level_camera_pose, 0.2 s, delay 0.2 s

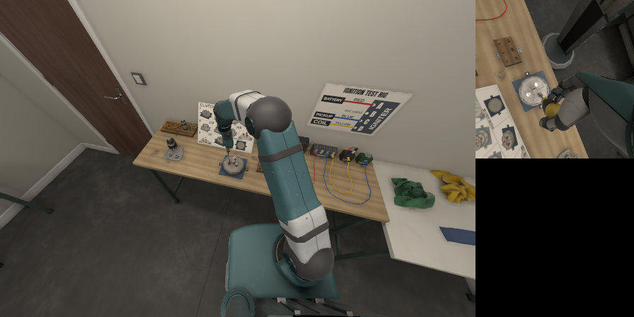R -54 650 588, -12 80 59, 16 60 -78, 42, tips 15 14 125, 24 67 126, 6 75 126. Base. Head 1 54. Camera 925, 0 81 59, 100 0 0
R486662397488580559516560422042t500500500i500500500m500500500 B500500500 E500500

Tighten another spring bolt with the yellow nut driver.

R486663397521580556473560425016t503534492i498485495m500484495 E499500
